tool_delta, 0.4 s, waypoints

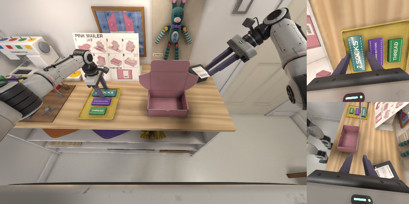R 282 341 468, -61 79 -1, 3 3 100, 40. L -317 529 491, 0 100 8, -2 8 -100, 64. Base. Head 0 52. Camera 551, 0 79 61, 100 0 0

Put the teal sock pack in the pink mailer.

R500500500 L500500500500500500496 B500500500
